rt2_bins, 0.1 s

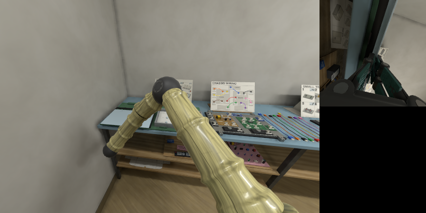R 823 119 37, 92 -40 0, 0 0 100, 2. Base. Head -8 27. Camera 141 -12 545, 88 -12 -46, -13 -99 0

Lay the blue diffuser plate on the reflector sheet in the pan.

0 128 128 134 128 128 128 255 128 128 128 128 128
